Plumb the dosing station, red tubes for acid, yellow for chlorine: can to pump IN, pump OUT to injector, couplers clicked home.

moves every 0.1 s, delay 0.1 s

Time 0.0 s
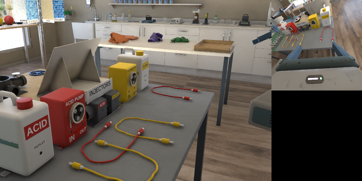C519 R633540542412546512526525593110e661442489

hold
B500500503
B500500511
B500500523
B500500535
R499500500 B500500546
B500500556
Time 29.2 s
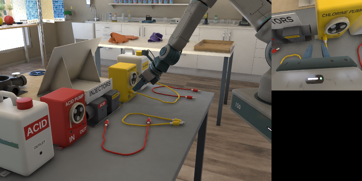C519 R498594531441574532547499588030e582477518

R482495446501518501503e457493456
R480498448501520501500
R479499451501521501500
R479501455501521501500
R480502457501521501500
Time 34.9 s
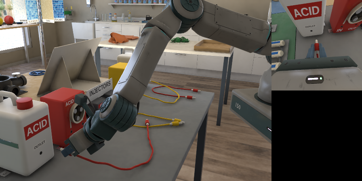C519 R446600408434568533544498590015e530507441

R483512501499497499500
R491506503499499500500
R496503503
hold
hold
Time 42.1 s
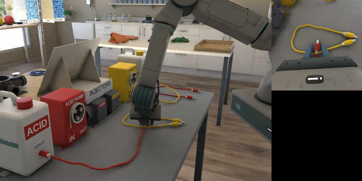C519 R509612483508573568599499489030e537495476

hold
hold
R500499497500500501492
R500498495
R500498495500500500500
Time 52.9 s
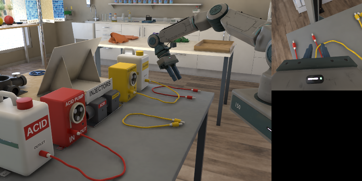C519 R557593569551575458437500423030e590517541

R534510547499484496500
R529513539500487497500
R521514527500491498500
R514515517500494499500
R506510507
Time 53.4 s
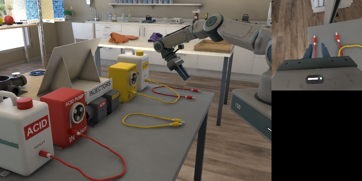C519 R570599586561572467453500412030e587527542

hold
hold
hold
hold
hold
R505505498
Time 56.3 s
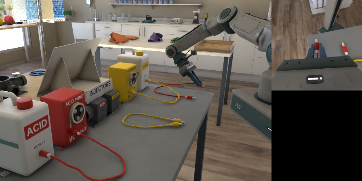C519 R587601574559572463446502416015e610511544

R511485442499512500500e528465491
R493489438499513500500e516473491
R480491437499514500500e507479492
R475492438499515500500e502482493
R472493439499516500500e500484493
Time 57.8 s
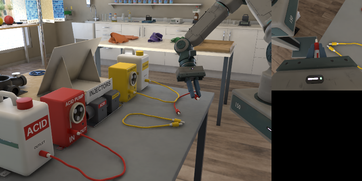C519 R556588486508572431401501489015e612484532

R464494443500525501500e486491493
R464494443499526500500
R463494443499527500500
R463494443500528501500
R463494444500528501500
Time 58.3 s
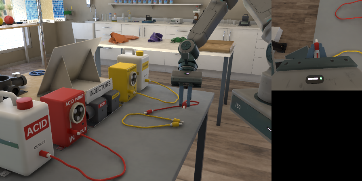C519 R538586458478572434406502533015e601479527

R463494444500527501500
R462494445500528501500
R460494445500528501500
R460495445500528500500e431504457
R458496446500528500500e431503445
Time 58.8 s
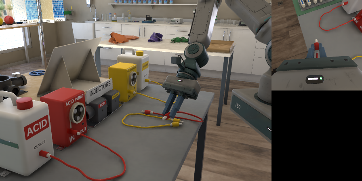C519 R521583433453572450428501569015e579480518

R457496447500528501500e435504437
R454496450500527501500
R452498457500527500500
R449503477500527500500
R450507501500526500500
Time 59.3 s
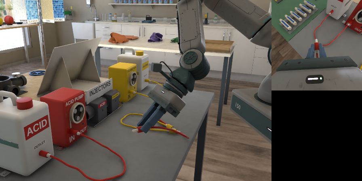C519 R496582408434573480471501596015e546484484

R461511530500525501500
R475513551500524500500e496514512
R484516562500523500500
R483518563500521500500
R479521559500520500500
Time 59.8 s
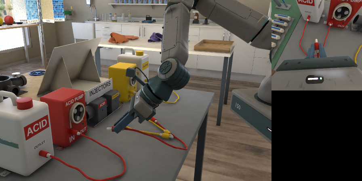C519 R482588424431572506509500600015e543489485

R476523555500519500500
R474524546500516500500
R474523535500512500500e491524507
R477519522500507500500e492522505
R482513514500504500500
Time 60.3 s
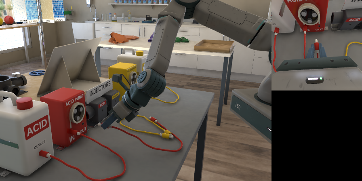C519 R469600451437573527539500592015e540501492

R490507506
hold
hold
hold
hold
R486500509501500501500
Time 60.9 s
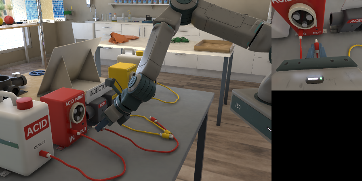C519 R465603453437573528541500591015e540503492

R474500516502500502500
R474500515502500501500
R484500508
R491499504
R493500504
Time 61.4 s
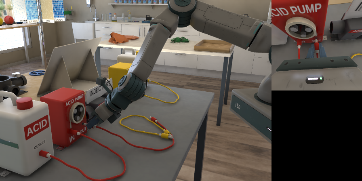C519 R456603458436571530541499591015e538505492

hold
hold
hold
R494500503
R489500505
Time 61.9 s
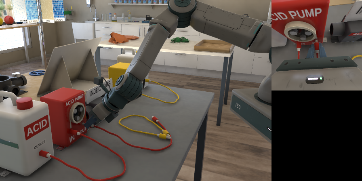C519 R455603459436571530541499591015e538505491

R485499507
R485499507
R486499506
R491499504
R497499501
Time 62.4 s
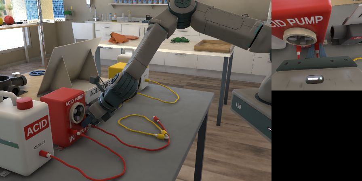C519 R452603461438573529541499591015e538506491

R502499499
R503499498
R503499499
hold
hold
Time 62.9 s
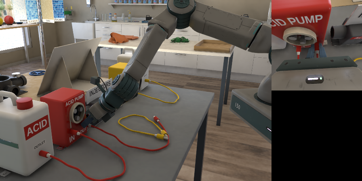C519 R452603461436571530541499591015e538506491

R502499500500500500515
R501499500
R499499500
R499499499
R508494497
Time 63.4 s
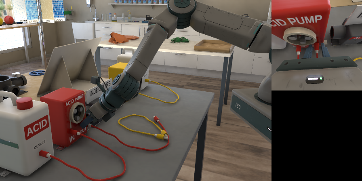C519 R452603460436571529541499591030e538506491

R520487494500501500500
R532481494501503502500e510481504
R540479497502506503500e511479503
R547481503503511505500e510480502
R551483509504516507500
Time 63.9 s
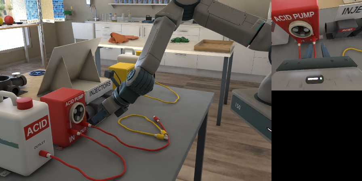C519 R468594459436568536548499588030e543497493

R552488514504519506500
R551492517504520505500
R549496520503521502500
R548500522501522500500e501500502
R547502522499522499500e503502508
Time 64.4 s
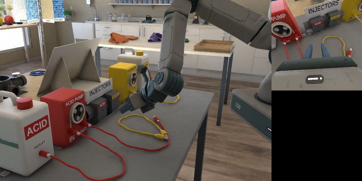C519 R493590467447561559574499567030e544492491

R548505522497521498500e505502512
R549508522495521496500e508501515
R548511522493520496500e511502521
R543516522492517496500e512506524
R535520520493513496500e510510523
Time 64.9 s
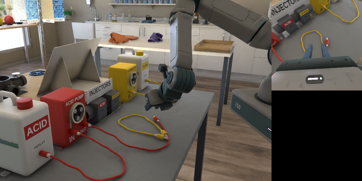C519 R517595478472569567592500539030e549493500

R523521514494510497500
R512519509496506498500
R504512505498503499500
hold
hold
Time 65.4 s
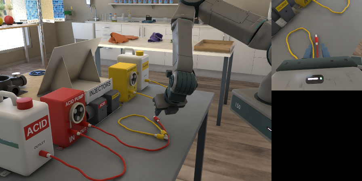C519 R523602482480573565596500530030e550498505

R500500499
hold
R499502502
R497505507
R495510514
R494515519499500499500
R494517519
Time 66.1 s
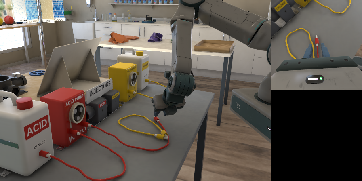C519 R522604485480573565595500530030e551499507

R494516516e503512511
R496513511500499500500
R498509507
R500505504
R501502502
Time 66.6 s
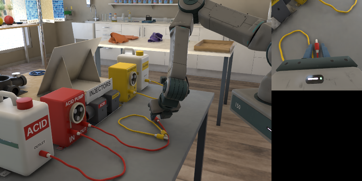C519 R520611492480574564595499530030e552504511

R503501502
R505500502
R505501501
R503504500
R501505500
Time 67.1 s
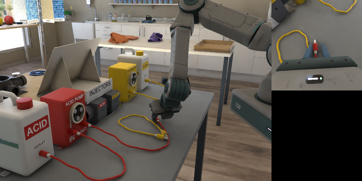C519 R521612493480574564595499531030e552504512

R500504500
hold
hold
hold
R500499500500500500470
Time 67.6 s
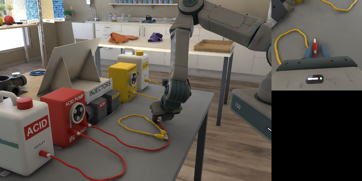C519 R522614493480574564595499531030e552505512

hold
R500500500
hold
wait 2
R500490500
R501480500500499500500
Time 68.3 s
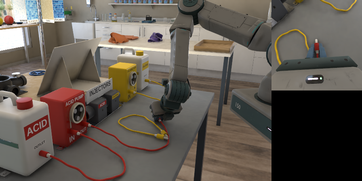C519 R522613493480574564595499530015e552504511

R501468500500496500500e516471501
R499461500500493500500e522464501
R494453498500489500500e528457498
R488452495500486500500
R477460490500483500500
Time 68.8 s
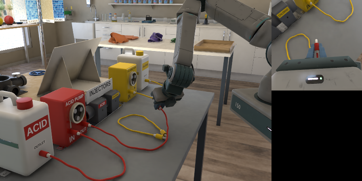C519 R521597493475574562592499539015e560490511

R467473486500481500500
R460490484500480500500e501497497
R459503484500480501500e493509502
R461512487500480501500e489517505
R461516489500479501500
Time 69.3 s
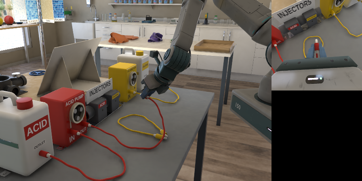C519 R503587485455574549573499569015e564483509

R461521493499479500500
R461525498499480500500
R465526503499483500500
R470525505500486500500
R478520505500491501500
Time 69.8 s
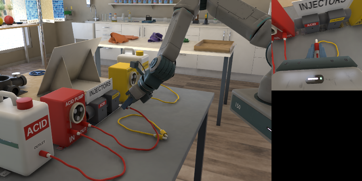C519 R484598484442575532547499588015e559494513

R485515505
R492509503
R497504501
hold
hold
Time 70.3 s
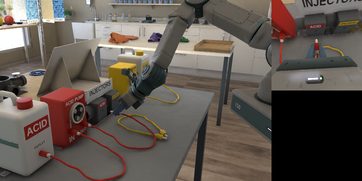C519 R478603485439574528542499591015e558498514

R489500506500499499500
R479500511
R478500511
R485501507e497507501
R491500504e499505502
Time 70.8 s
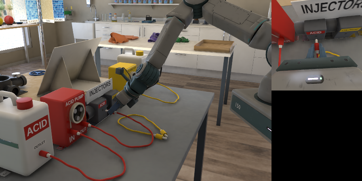C519 R472604489440575528541499591015e556498513

R493500504
hold
hold
hold
hold
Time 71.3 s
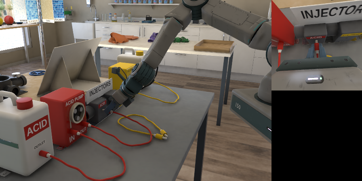C519 R469603490440575528541499591015e556500513

R494500503
R489500505
R485500506
R485500506
R486500506
R491500504
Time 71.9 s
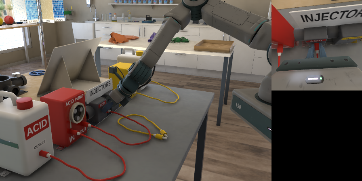C519 R466604491441576528541499591015e555500512

R496500502
R502500499
R503500499
hold
hold
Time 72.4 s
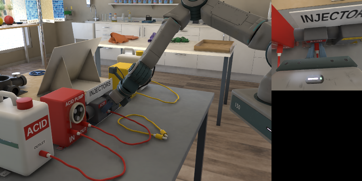C519 R466604491440575528541499591015e555500513

R501500499500500500515
R500500500
hold
R500499500
R508493496
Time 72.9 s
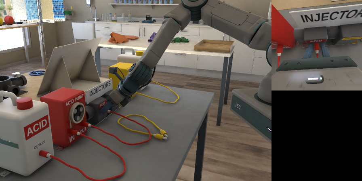C519 R467604492439575528541499591030e555500513

R517487491500499500500
R521484488500495500500
R520485488500490500500
R516488489500483500500
R513491489500478500500
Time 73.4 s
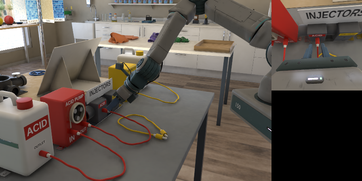C519 R474597487437574522532499595030e562492515

R511493489500476500500
R510494489500476500500
R510495489500476499500
R510495490500475499500
R510496490499475500500
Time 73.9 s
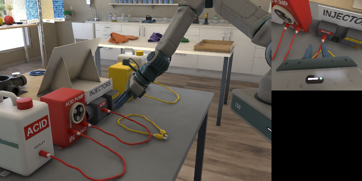C519 R480594481434575495491499600030e571487518

R510496490499475500500
R510497491499476500500
R509497490500476500500
R510498490500476500500
R510498491500476500500
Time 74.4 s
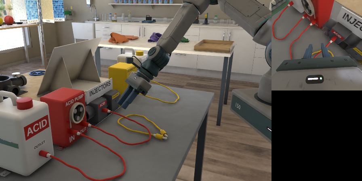C519 R485593477441575470454500589030e575485520

R511499491500476500500
R510499491500475500500
R510499490499475499500
R510499491499476499500
R511500491500476500500
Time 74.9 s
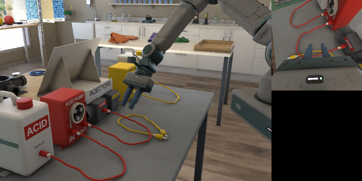C519 R490592471462575446419501558030e573486519

R512500492500476500500
R511501492500476500500
R511501492500476500500
R511501492500476500500
R511501493500476499500e486512497
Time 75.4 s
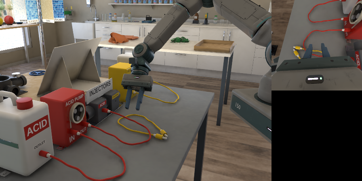C519 R495592468484575436403500524030e568488517

R511502493500475499500
R512503494500475500500
R512504494500476500500
R512504494500476500500
R512504494500476500500
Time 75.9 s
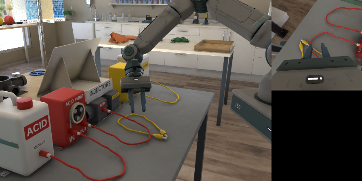C519 R502593464515575435403501478030e559495514

R511505495500476500500
R511506495500476500500
R511508495500475499500e483514489
R511510496500475499500
R510511498500476500500
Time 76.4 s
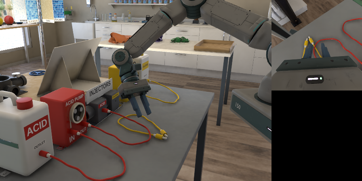C519 R507596462541574447421501439030e551501508

R509511498500479500500
R507511499500482500500
R505510499500486500500
R503508500500490500500
hold
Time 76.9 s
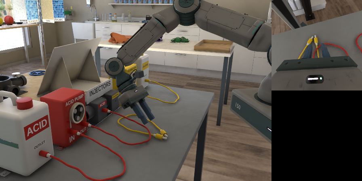C519 R511601461556574462443501418030e546505504

hold
hold
R505504497500499500496
R510508493
R515514490
